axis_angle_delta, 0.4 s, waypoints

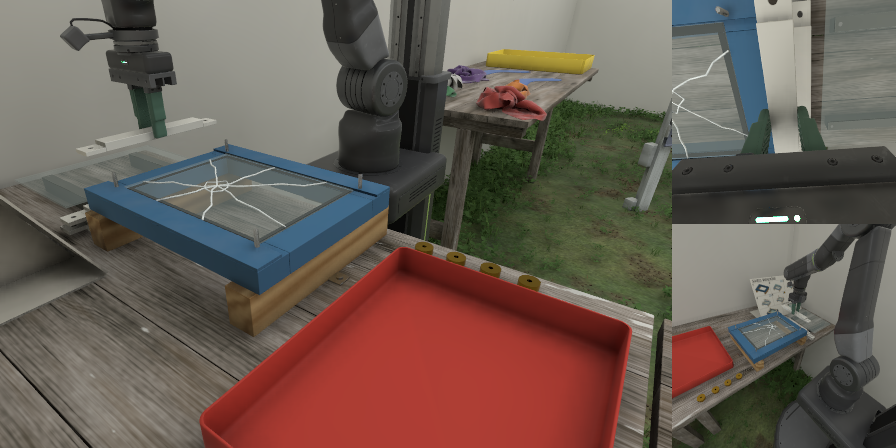R 502 -163 146, 0 0 -100, -1 -100 0, 29. Base. Camera 904 496 336, -73 -51 -46, -58 82 1

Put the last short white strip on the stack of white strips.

position: 0.0 -3.1 -7.4; rotation: -0.99 -0.01 -0.16 0.3; gripper: 0.0
base: 0.0 0.0 0.0
